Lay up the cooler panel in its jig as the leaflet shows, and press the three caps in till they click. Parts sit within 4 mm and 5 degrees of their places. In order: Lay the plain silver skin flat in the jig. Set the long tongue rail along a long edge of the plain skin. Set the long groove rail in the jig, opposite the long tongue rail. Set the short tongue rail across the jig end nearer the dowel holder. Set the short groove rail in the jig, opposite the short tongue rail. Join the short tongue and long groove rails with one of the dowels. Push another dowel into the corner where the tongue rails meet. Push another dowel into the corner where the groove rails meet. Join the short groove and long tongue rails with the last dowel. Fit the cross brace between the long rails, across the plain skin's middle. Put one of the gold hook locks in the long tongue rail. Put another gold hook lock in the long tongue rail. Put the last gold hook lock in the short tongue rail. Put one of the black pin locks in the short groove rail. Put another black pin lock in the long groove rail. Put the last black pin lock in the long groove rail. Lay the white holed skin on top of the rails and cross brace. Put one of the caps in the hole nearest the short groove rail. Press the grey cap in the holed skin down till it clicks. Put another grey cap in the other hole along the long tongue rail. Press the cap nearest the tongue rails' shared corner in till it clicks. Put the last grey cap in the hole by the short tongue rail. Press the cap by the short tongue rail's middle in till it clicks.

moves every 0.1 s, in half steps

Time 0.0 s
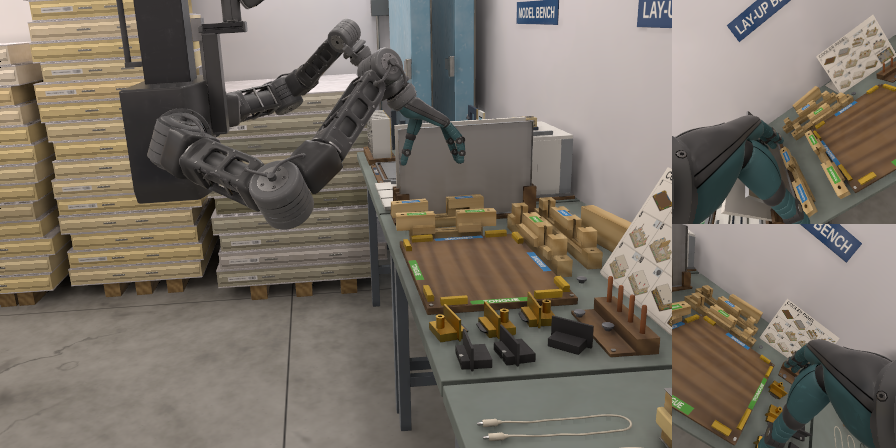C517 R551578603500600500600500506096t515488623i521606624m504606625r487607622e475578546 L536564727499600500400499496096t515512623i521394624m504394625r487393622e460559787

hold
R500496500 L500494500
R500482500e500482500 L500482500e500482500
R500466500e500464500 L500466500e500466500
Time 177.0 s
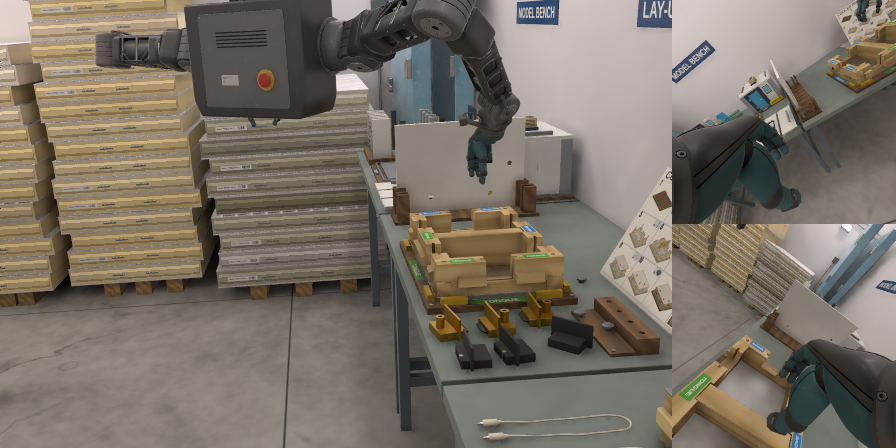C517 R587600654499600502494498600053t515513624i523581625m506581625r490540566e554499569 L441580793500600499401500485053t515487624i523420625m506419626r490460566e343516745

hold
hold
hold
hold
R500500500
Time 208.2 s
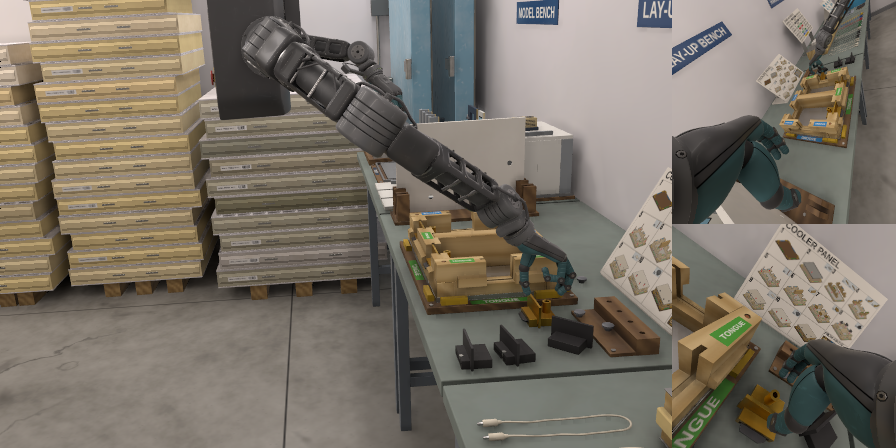C517 R607647580499600501600501503054t515512624i524582625m506582625r490540566e518547543 L539580761499600500425500566053t515487624i523420625m506419626r490460566e439514806

R500502500
hold
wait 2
R500518500
R500534500498502501500
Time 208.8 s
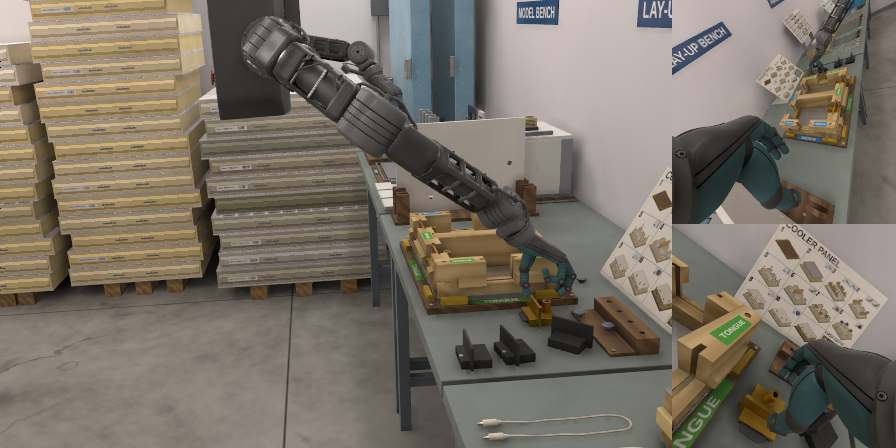C517 R607649580499600501600501502054t515512624i524582625m506582625r490540566e518548544 L539580761499600500425500566053t515487624i523420625m506419626r490460566e439514806

R498534501
R500524500t500505500i500495500m500495500e507508512
R502516499
R502510499t500502500i500499500m500499500
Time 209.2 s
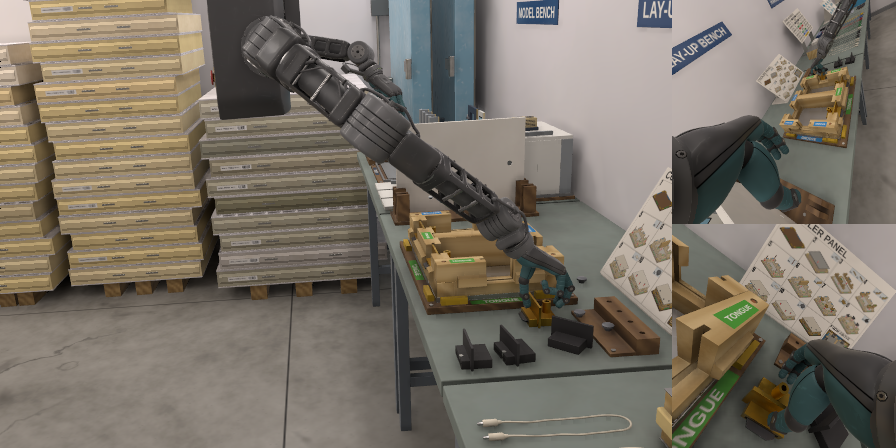C517 R607655580499600500600501502048t515515624i524578625m506578625r490540566e519550547 L539580761499600500425500566053t515487624i523420625m506419626r490460566e439514806

Rt501507500i499498500m500498500r500500499
R500502500t500499500i499500500m500499500r500500501
Rt500505499i500496500m500496499r500500499
Rt501511498i500493499m500493498r500500497
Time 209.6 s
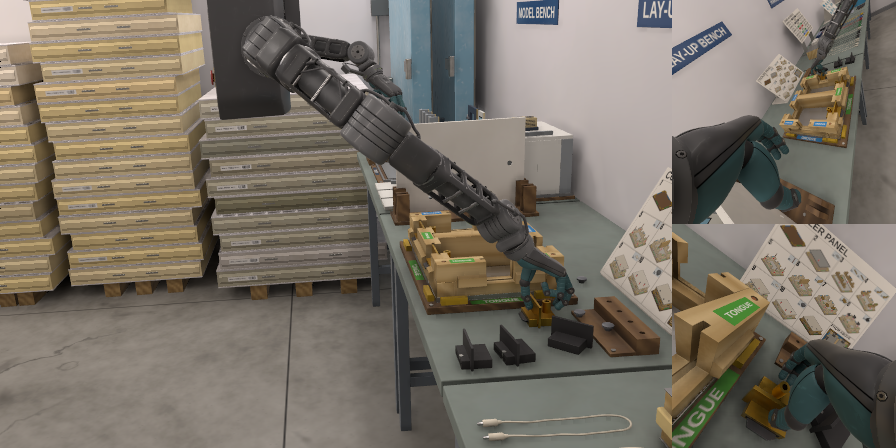C517 R607656580499600500600501501044t515518624i523577625m506576625r490540566e519551547 L539580761499600500425500566053t515487624i523420625m506419626r490460566e439514806

Rt501519497i499490499m500490498r500500497
Rt501517497i499492499r500500497
Rt501515497i499490499m500492499r500500497
Rt501515496i499488498m500492498
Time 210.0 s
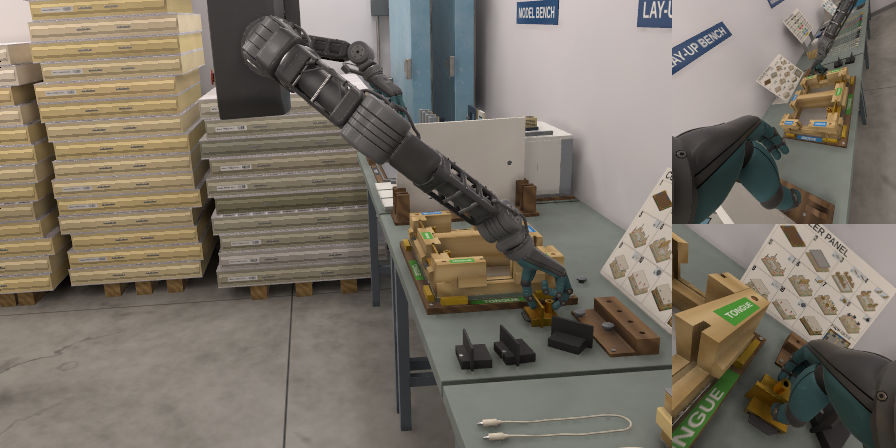C517 R607655580499600500600501501030t515526624i523573625m506570624r490541562e519551547 L539580761499600500425500566053t515487624i523420625m506419626r490460566e439514806

Rt501516496m500491498r500500497
Rt501514497i499490498m500493498r500501497
Ri499491498
Rr500501498
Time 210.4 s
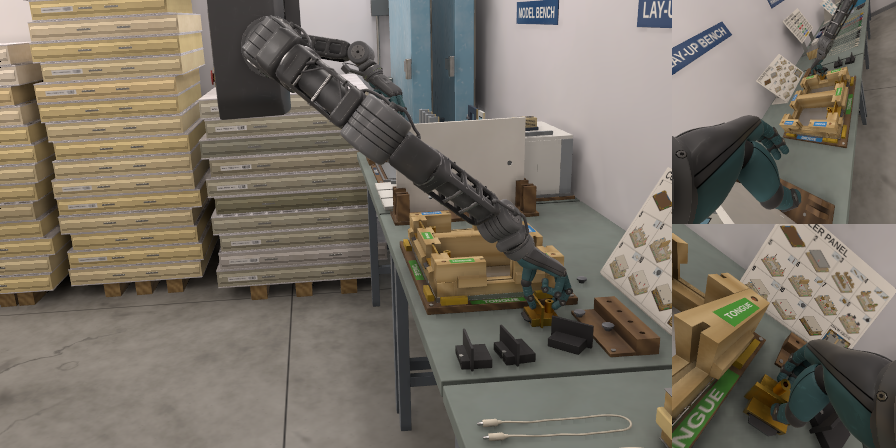C517 R607655580499600500600501501030t515525624i524571625m506569624r490542558e519551547 L539580761499600500425500566053t515487624i523420625m506419626r490460566e439514806

Rr500501498
hold
R500490500
R498478501
R500462500
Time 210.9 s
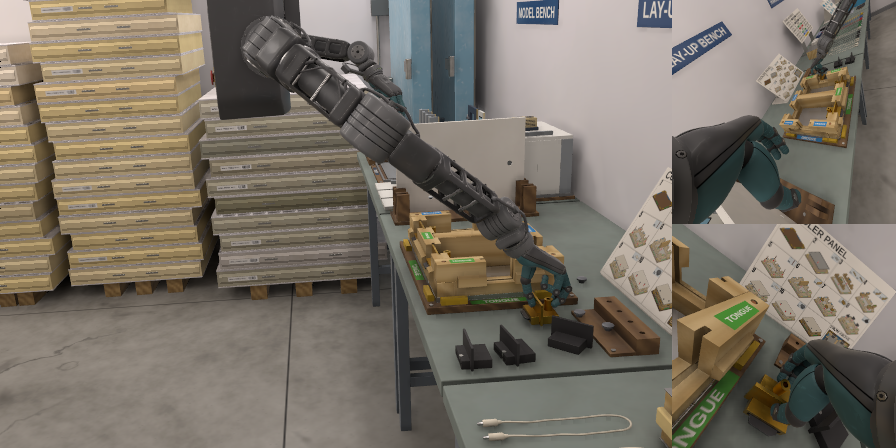C517 R607653580499600500600501502030t515525624i524571625m506569624r490542556e519550546 L539580761499600500425500566053t515487624i523420625m506419626r490460566e439514806

R501450497
R500440500500498500500t502517495i498491498m500493498r500501500
R499432503500494500500t502518495i498490498m500492498
R496428511500486500500
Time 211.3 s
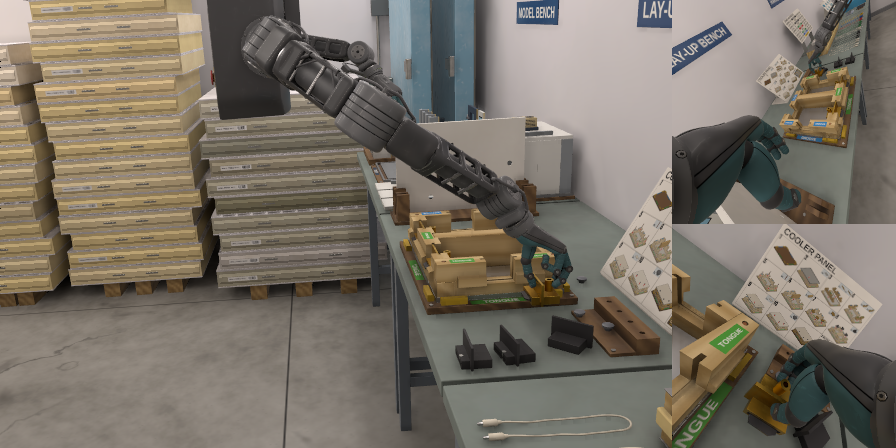C517 R607643580499600500600501503030t515525624i524571625m506569625r490543556e517543541 L539580761499600500425500566053t515487624i523420625m506419626r490460566e439514806

R492428517500476500500
R485434526501462502500
R480444535503450501500
R478458540502442499500
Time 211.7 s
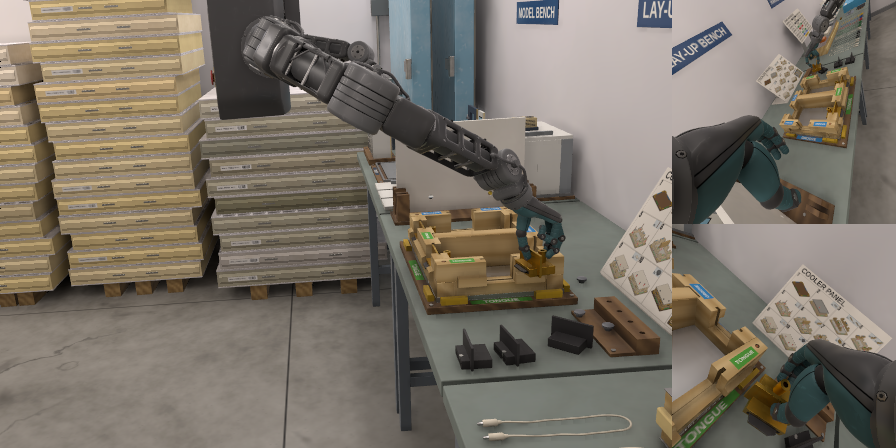C517 R604628585499600500597501525030t516525624i524571625m506569625r490543556e514535536 L539580761499600500425500566053t515487624i523420625m506419626r490460566e439514806

R477472541500440500500
R477482543501440502500
R479490542501440502500
R477496543500438500500
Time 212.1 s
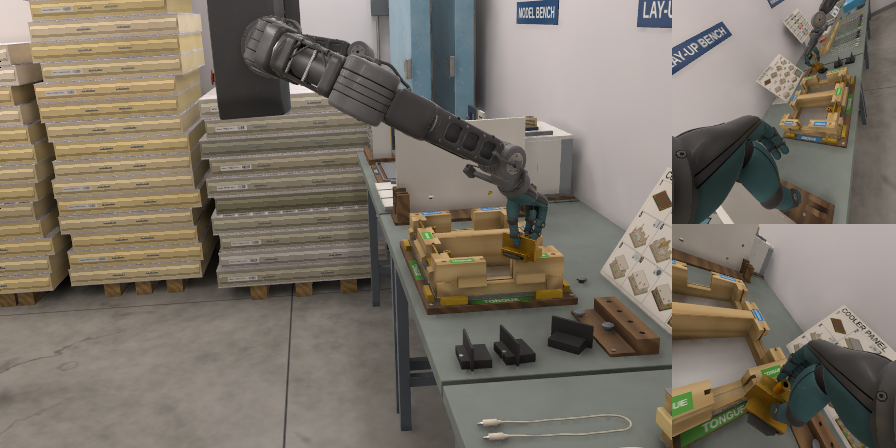C517 R598622595499600500573501569030t516525624i524571625m506569625r490543556e515532536 L539580761499600500425500566053t515487624i523420625m506419626r490460566e439514806

R475498544500438500500
R475498544501438502500e521516519
R478498545501436502500e528516525
R478498545500436500500e529514526
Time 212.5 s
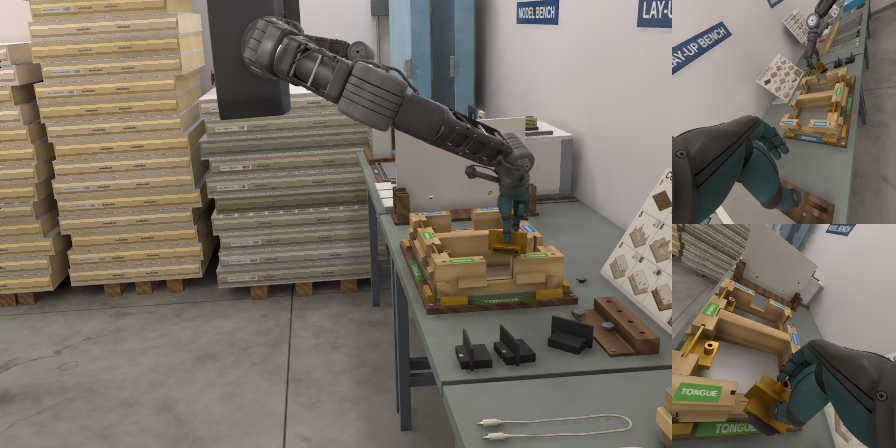C517 R593622605499600500533500594030t516525624i524571625m506569625r490543556e519536540 L539580761499600500425500566053t515487624i523420625m506419626r490460566e439514806

R477498543500438500500e530514528
R481504532500454500500
R490514517500474500500
R494516507501486502500
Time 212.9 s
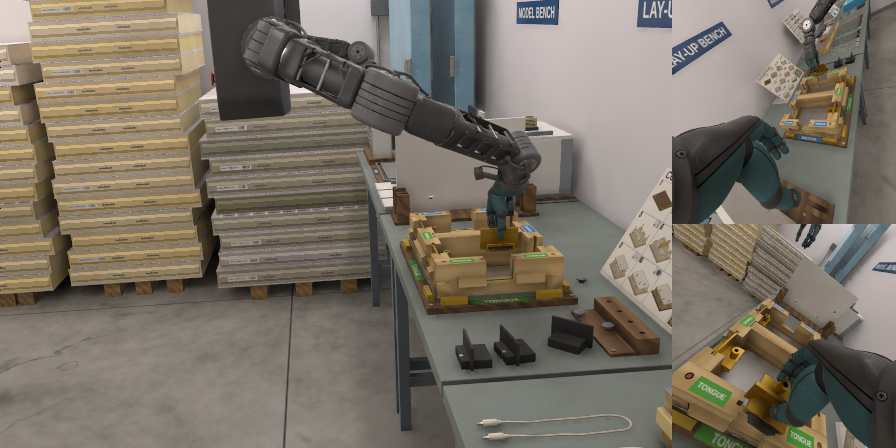C517 R589623611499600500499500600030t516525624i524571625m506569625r490543556e524539545 L539580761499600500425500566053t515487624i523420625m506419626r490460566e439514806

R498510505501492502500
R499504503
R500502500
R500502500
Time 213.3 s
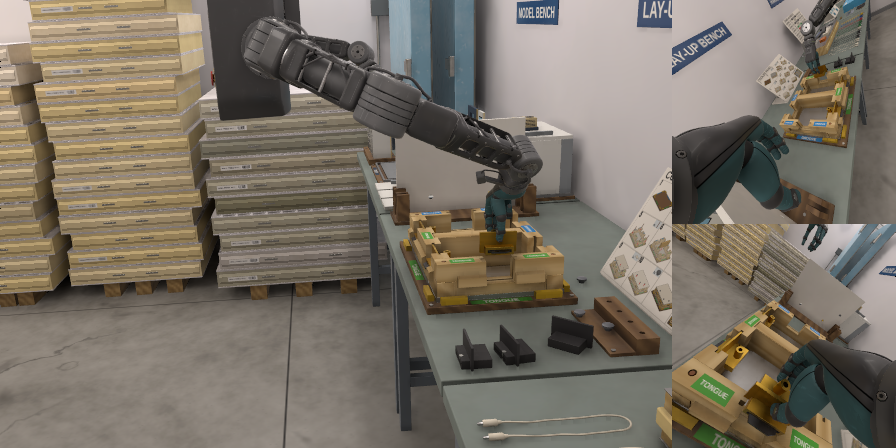C517 R589625612498600501496499600030t516525624i524571625m506569625r490543556e525540546 L539580761499600500425500566053t515487624i523420625m506419626r490460566e439514806

R500500500499498498500
hold
R500500500500500500500
hold
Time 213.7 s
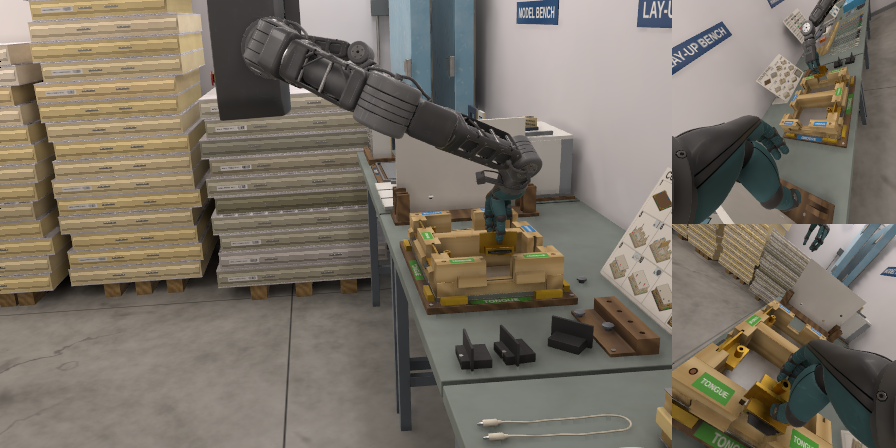C517 R589625612499600500495500600030t516525624i524571625m506569625r490543556e525540546 L539580761499600500425500566053t515487624i523420625m506419626r490460566e439514806

hold
R500504496499498498500
R500512491497498499500
R501514493
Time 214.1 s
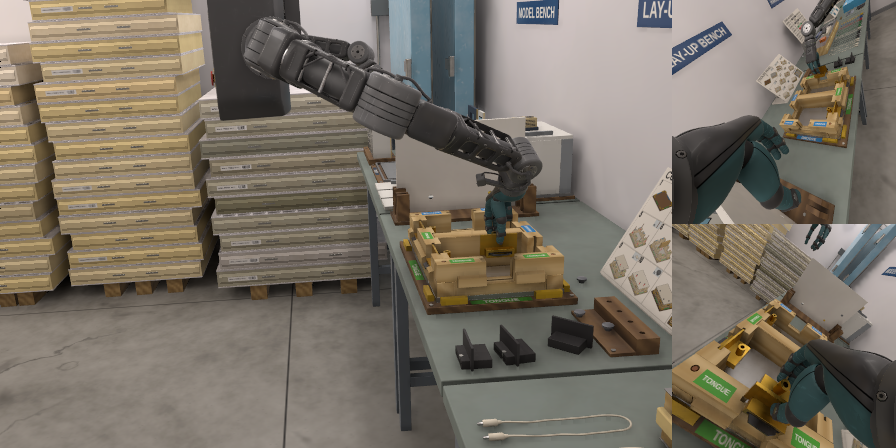C517 R589626611499600500494500600030t516525624i524571625m506569625r490543556e525540546 L539580761499600500425500566053t515487624i523420625m506419626r490460566e439514806

R501512497
R502510499
R500510500
R500506500
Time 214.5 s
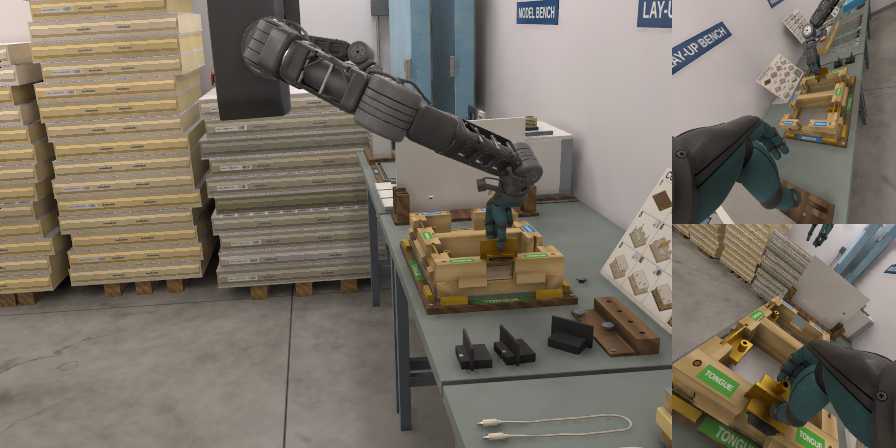C517 R589629611499600499494501600030t516525624i524571625m506569625r490543556e525542547 L539580761499600500425500566053t515487624i523420625m506419626r490460566e439514806

R500502500
hold
hold
R500512500
R499526498499498498500
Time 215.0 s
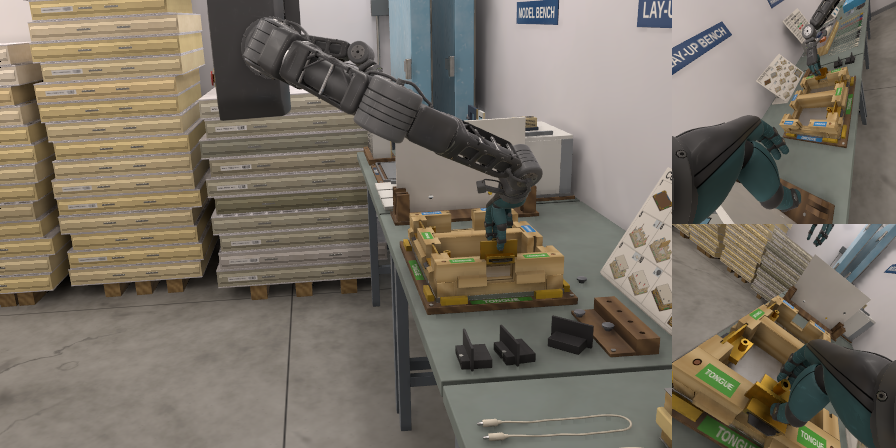C517 R589630611499600499494501600030t516525624i524571625m506569625r490543556e525542548 L539580761499600500425500566053t515487624i523420625m506419626r490460566e439514806

R499538498
R499542498
R499536498
R499524498
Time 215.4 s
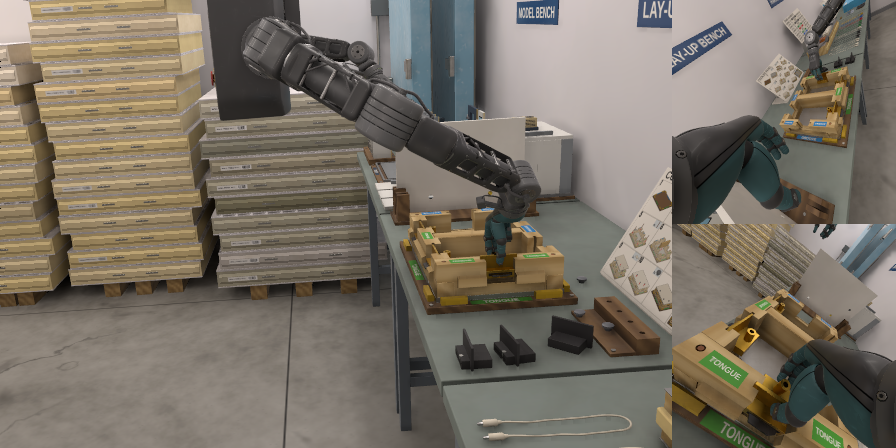C517 R589639611500600499493501600030t516525624i524571625m506569625r490543556e526547551 L539580761499600500425500566053t515487624i523420625m506419626r490460566e439514806

R500514500
R500508500
R500504500
R500502500500498500500t501513497i499492499m500494498
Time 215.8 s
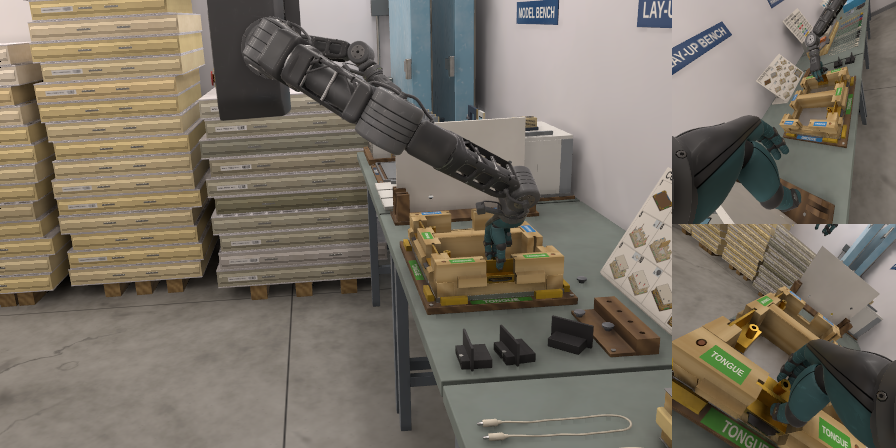C517 R589641611500600499494501600030t516525624i524571625m506569625r490543556e526548551 L539580761499600500425500566053t515487624i523420625m506419626r490460566e439514806

Rt500504499i499497499m500498499
Rt500499500i500501500m500501500
Rt500497500i500503500m500503500
Rt500496500i500505500m500505500
